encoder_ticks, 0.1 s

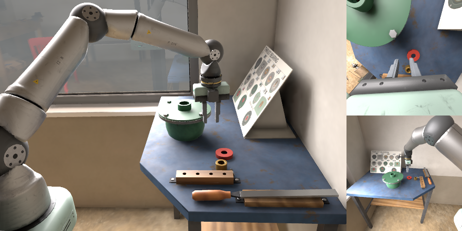R joints 21 51 -48 79 39 67 97, 436 -462 131, 0 0 -100, 15 -99 0, 29. Torso joints 519. Camera -461 -428 553, 91 9 -41, 8 -100 -5
2290,2628,1499,2951,2494,2810,3153,29,519

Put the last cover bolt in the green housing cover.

2321,2632,1484,2998,2519,2781,3140,29,519
